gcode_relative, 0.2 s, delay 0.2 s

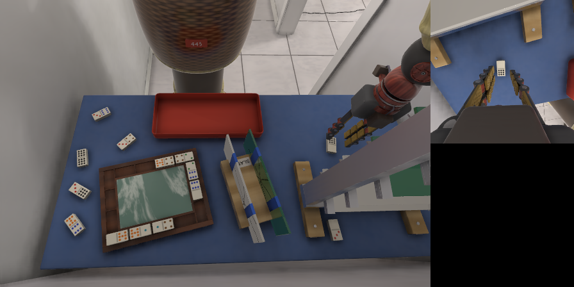R 458 392 826, 0 -1 -100, -23 -97 1, 39. Base. Camera 719 15 1374, -41 5 -91, 5 100 4

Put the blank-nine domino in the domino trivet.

G91 G1 X-0.6 Y0.2 Z-3.6
